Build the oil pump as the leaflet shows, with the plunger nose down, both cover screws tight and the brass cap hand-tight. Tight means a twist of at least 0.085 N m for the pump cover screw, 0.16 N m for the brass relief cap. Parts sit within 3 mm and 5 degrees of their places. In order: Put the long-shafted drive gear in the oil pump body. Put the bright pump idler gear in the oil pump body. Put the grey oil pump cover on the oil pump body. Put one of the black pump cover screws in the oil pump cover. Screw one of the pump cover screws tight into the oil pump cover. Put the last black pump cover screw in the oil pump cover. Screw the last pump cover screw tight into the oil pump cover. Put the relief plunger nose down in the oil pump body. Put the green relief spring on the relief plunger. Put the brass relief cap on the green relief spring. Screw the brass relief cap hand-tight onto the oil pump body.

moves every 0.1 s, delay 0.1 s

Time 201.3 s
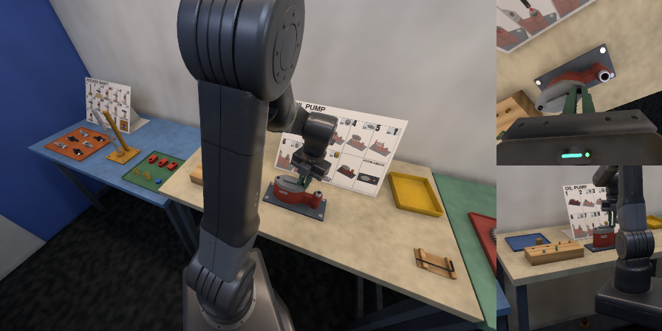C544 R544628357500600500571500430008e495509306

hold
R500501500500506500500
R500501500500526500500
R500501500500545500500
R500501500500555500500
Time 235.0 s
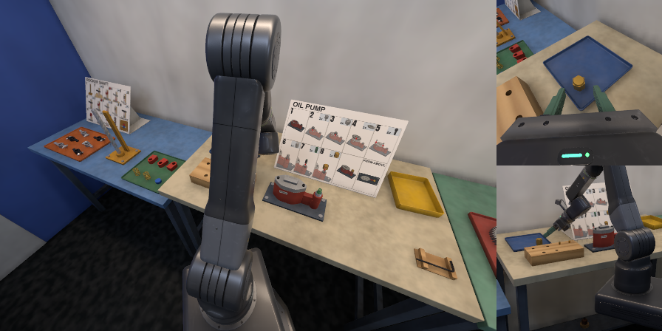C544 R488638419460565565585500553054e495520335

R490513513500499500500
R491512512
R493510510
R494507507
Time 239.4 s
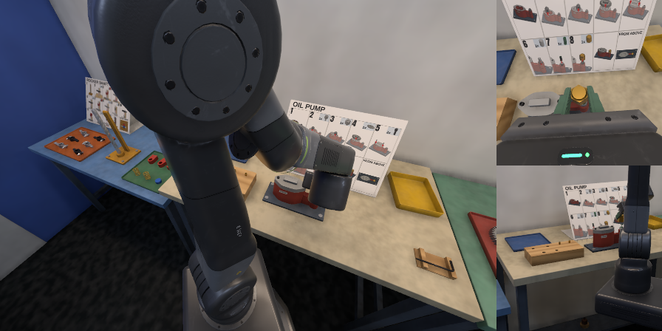C544 R557617354530565570592500461030e486506286

hold
hold
hold
R500500500
hold
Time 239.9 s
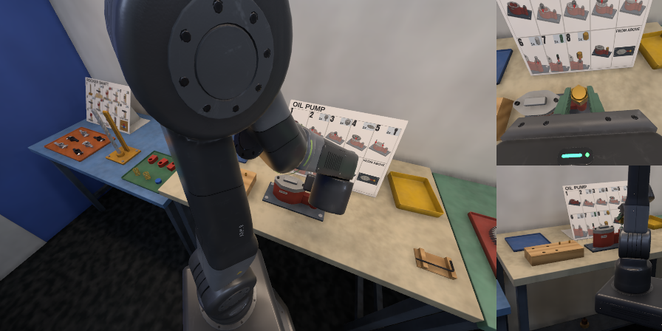C544 R558619353530565569592500460030e487506287

hold
R499499500
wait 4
R498500501
hold
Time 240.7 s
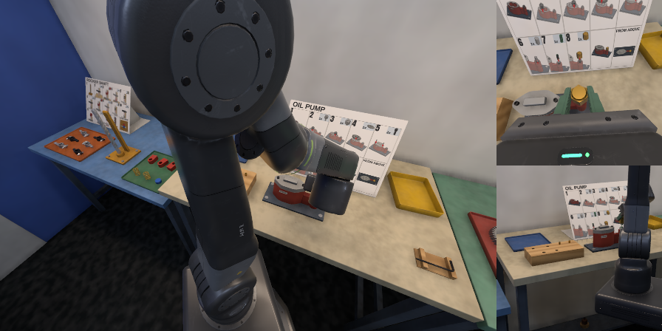C544 R558619353530565570592500460030e488506287

hold
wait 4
R500501500
R500503500501501500500
R499503500
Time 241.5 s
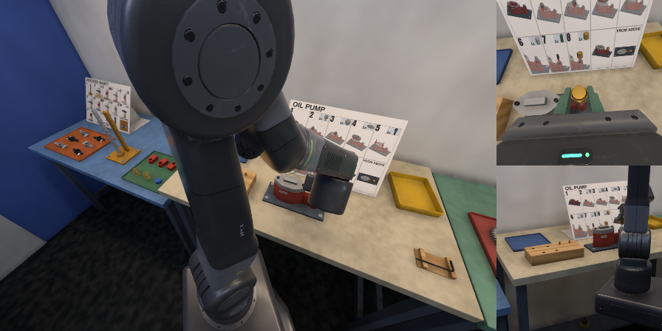C544 R558619353530565569592500460030e488506288

R499503500
R499502500
R499502500
R499503500
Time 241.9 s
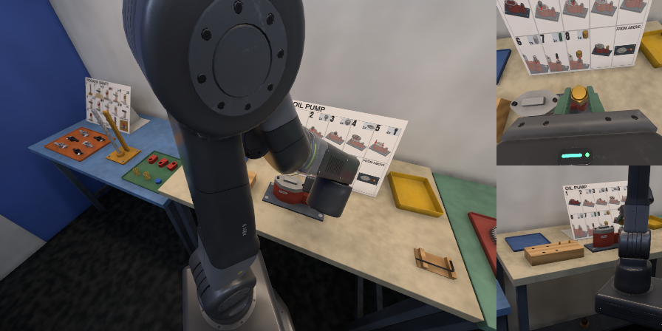C544 R558621353531565570591500459030e490507288

R499504500
R499504500
R499504500
R499504500
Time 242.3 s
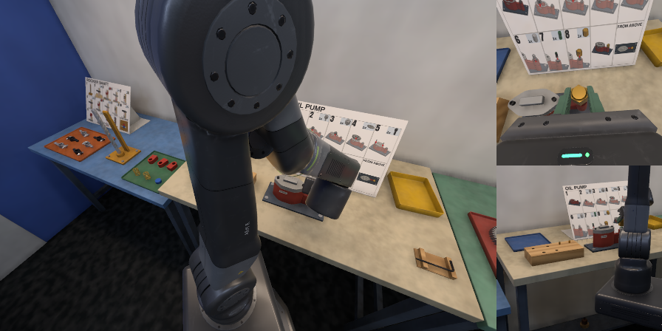C544 R558623353531565570591500459030e492507290

R499504500
R499504500
R499504499
R499504500
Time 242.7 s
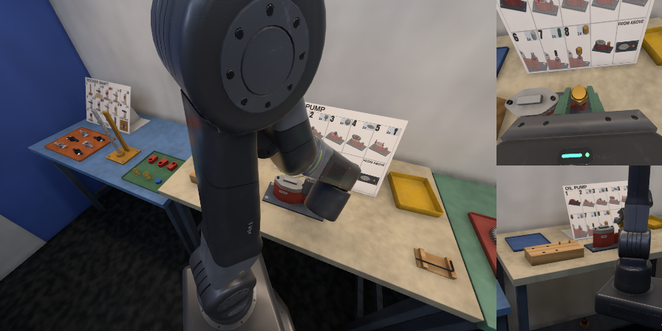C544 R558625353531565570591500459030e494507291

R499505500
hold
R499501499
R499499499
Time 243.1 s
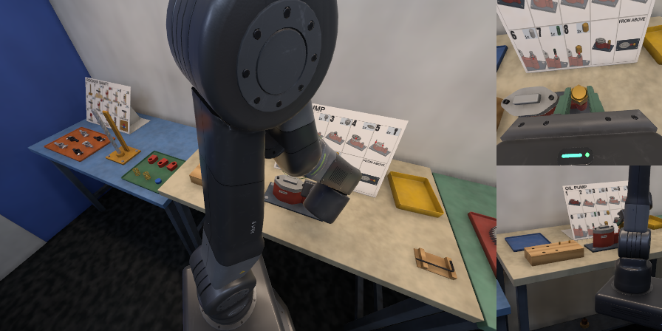C544 R558626353531564570591500459029e496507291

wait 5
R499500499500500500515
R499500499500500500513
hold
hold
hold
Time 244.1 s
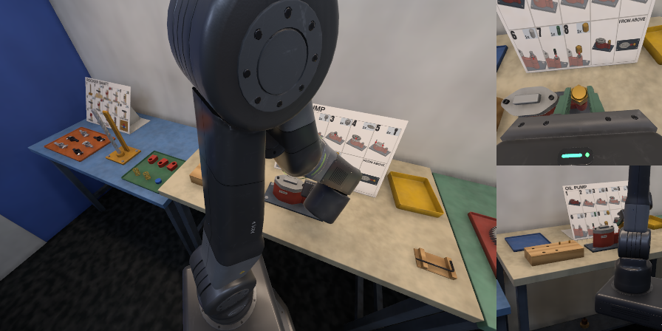C544 R558626353531564570591500459040e496507291

R499499500
R499499500498498500500
R499500500496495501500
R498500502492486502500
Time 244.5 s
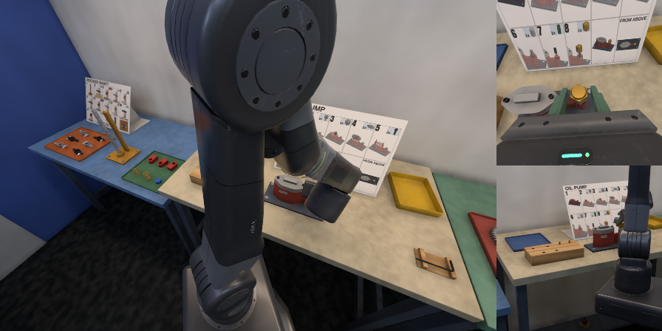C544 R558626353528567569593500462043e495507292

R497500503486474503500
R497501502480465503500
R497502501477459501500
R496502500475457497500
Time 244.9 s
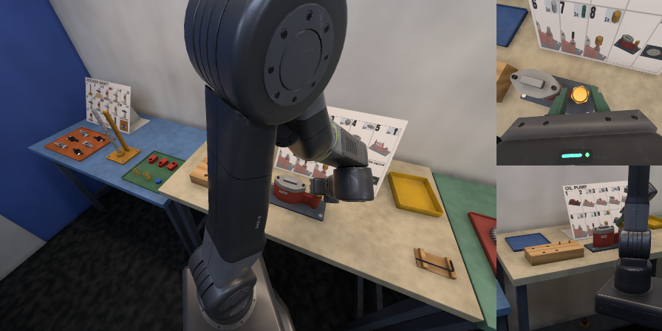C544 R557626354500581558600499502043e499508295

R496502499475456492500
R497502497475457488500
R501503494476459483500
R503503494481458482500
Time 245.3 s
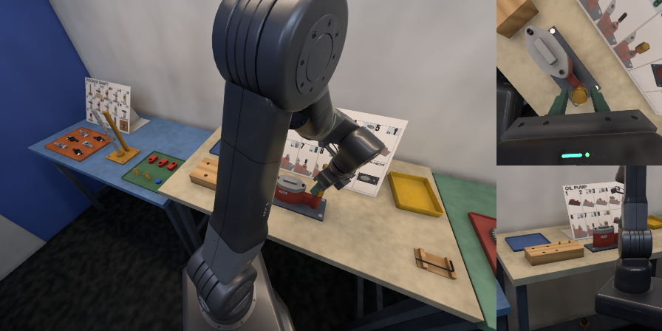C544 R557628353489599513574499568043e503511305

R502502496489454486500
R501500498495451492500
R500499499499449496500
R499500500500449499500
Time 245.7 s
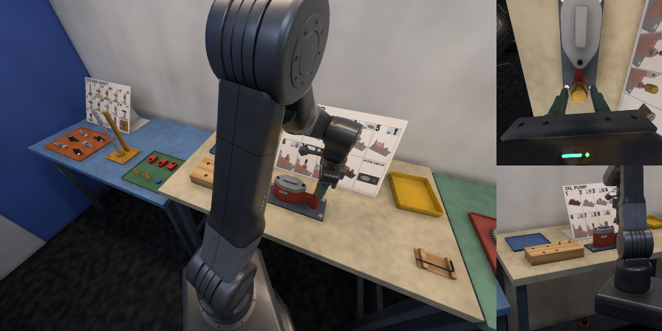C544 R558628352500600500510500599043e501511308

R499500499500449500500
R499500499500449500500
R499499499500449500500
R499499500500449500500
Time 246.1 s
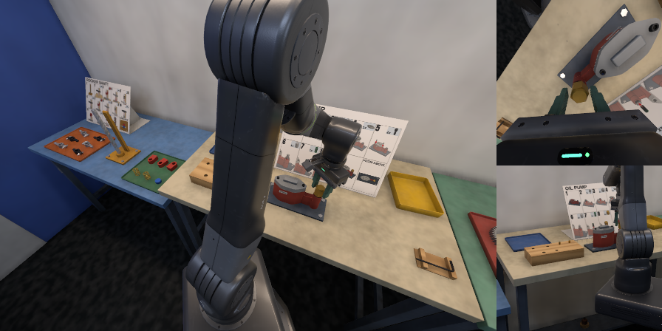C544 R557628352500600500439500579043e501511308

R499499500500449500500
R498500499500448500500
R499500499500448500500
R499499500500449500500
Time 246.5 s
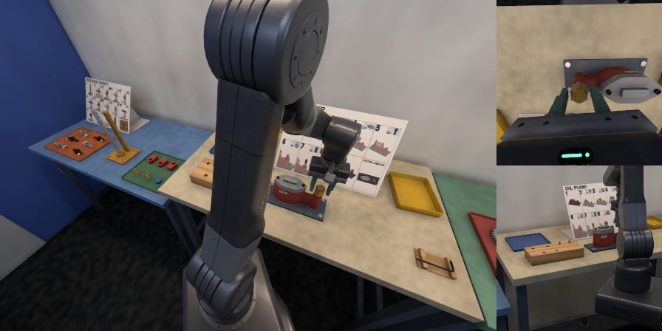C544 R557628352500600500401500514043e501511308

R499499500500449500500
R499500500500448500500
R499500499500448500500
R499499499500449500500
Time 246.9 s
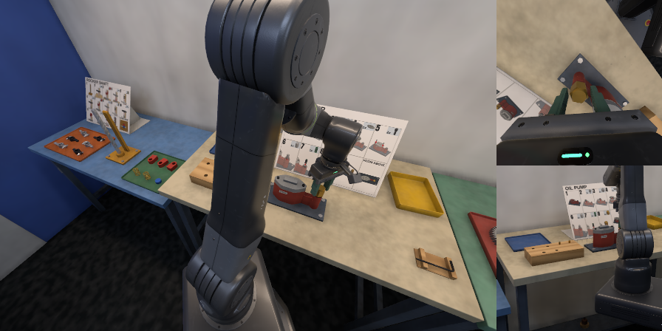C544 R557628352499600500414500449043e501511308

R499499500500449500500
R499499500500449500500
R499500500500448500500
R499500500501456500500
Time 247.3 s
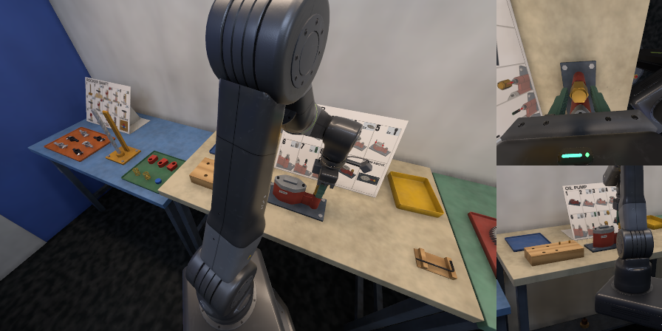C544 R557628352499600499473499404043e501511308

R499500500501472500500
R499499499500486499500
R499499499500494499500
hold
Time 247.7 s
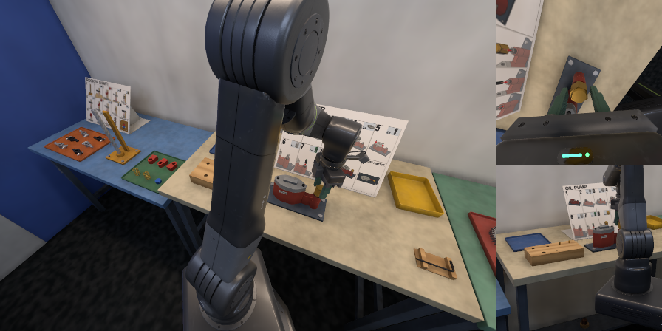C544 R557628352500600500511500401043e501511308

hold
R499499499500501500460
R499499500500501500460
R499500500500500500460
hold
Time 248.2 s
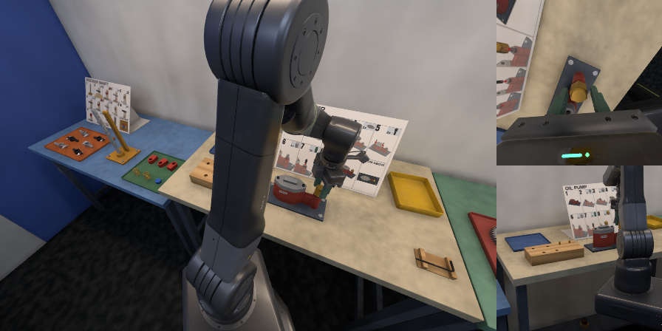C544 R557628352500600500510500401043e501511308

R499499499500500500464
hold
R499499499500502500500
R499499499500519500500
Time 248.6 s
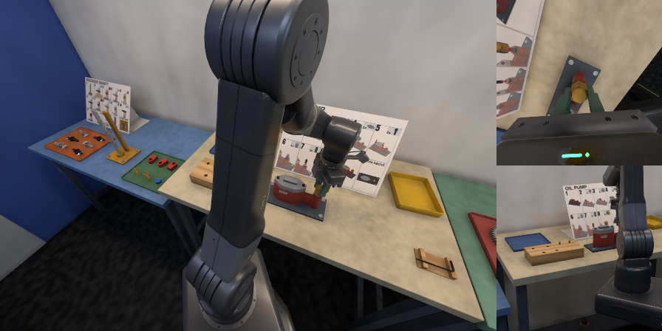C544 R557628352500600500510500401030e501511308

R499499499500540500500
R499499499500550500500
R499499499500552500500
R499499499500552500500
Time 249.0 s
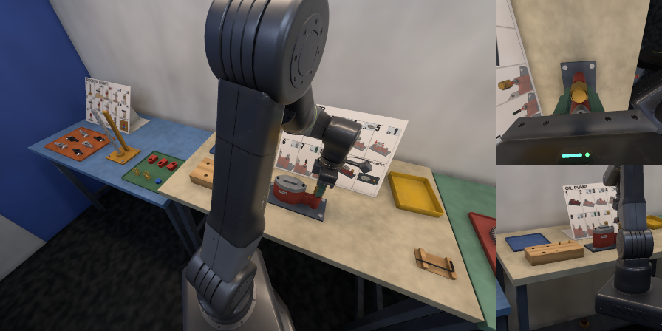C544 R557628352500600500454500411030e501511308

R499499499500552500500
R499499499500552500500
R499499499500552500500
R499499499500552500500
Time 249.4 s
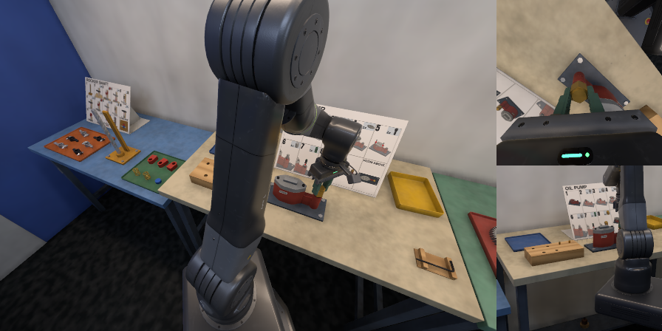C544 R557628352500600500402500478030e501511308

R499499499500552500500
R499499499500552500500
R499499499500552500500
R499499499500552500500
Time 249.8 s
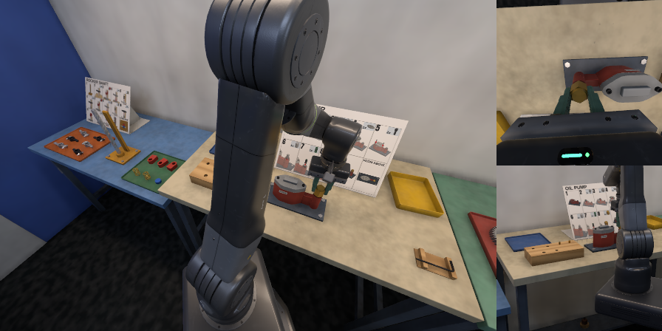C544 R557629352500600500410500544030e501511308

R499499499500552500500
R499499499500552500500
R499499499500552500500
R498499499500552500500
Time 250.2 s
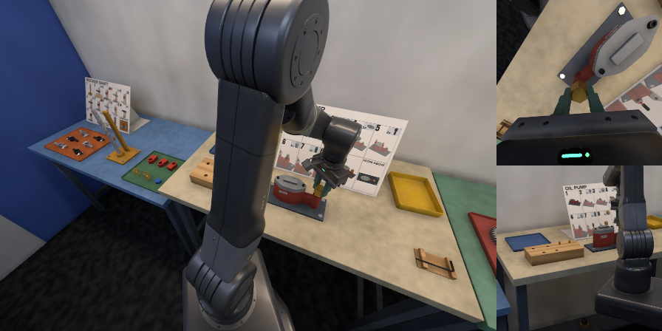C544 R557629352500600500466500594030e501511308

R498499499500552500500
R498499499500552500500
R498499499500552500500
R498499499500552500500
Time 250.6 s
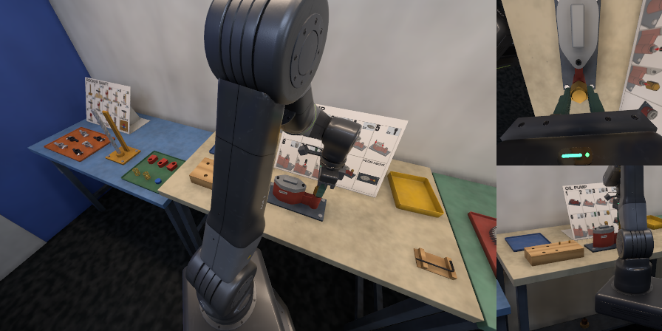C544 R557629352500600500542500591030e501511308

R499499500500552500500
R499499500500552500500
R499499500500552500500
R499499500500552500500
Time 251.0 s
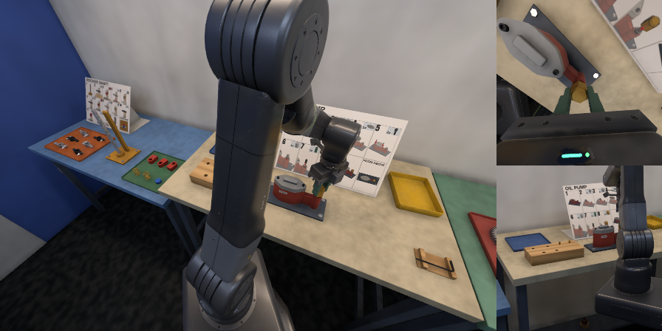C544 R557629352500600500596500526030e501511308

R499499500500550500500
R499499500500532500500
R499499500500512500500
hold
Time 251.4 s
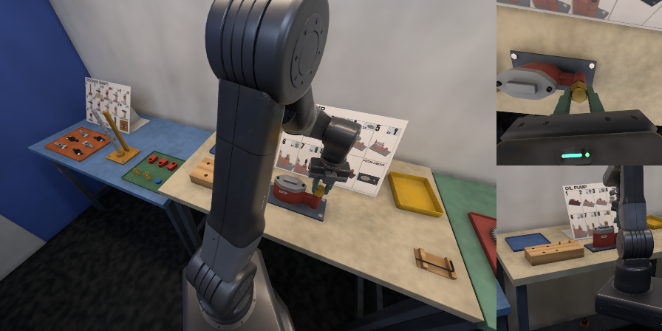C544 R557629352500600500598500479030e501511308

hold
R499499500500500500514
R499499500500500500513
hold
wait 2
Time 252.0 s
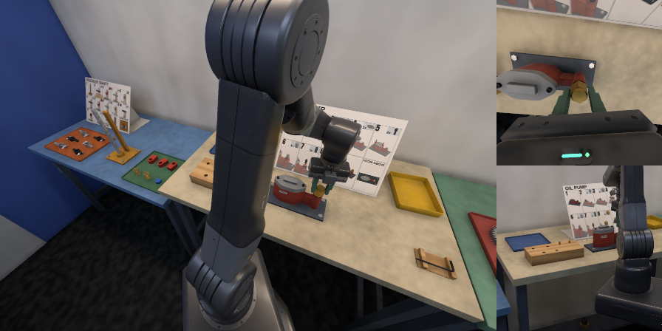C544 R557629352500600500598500479043e501511308

hold
R499500499500498500500
R499500499500480500500
R499500500500459500500
R499499500500448500500
